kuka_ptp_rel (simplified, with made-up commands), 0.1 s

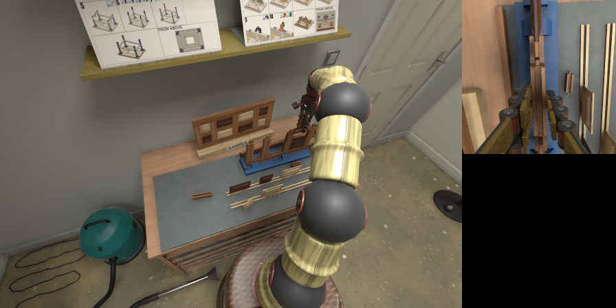R joints 38 26 35 56 -3 61 56, 589 -447 231, -1 -6 -100, -100 4 0, 17. Torso joints 260. Camera 48 159 945, 57 -22 -79, -36 -93 0

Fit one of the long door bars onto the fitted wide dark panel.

PTP_REL {A1 0.06, A2 0.24, A3 0.19, A4 0.02, A5 0.13, A6 -0.42, A7 -0.10}
GRIP(9.3)
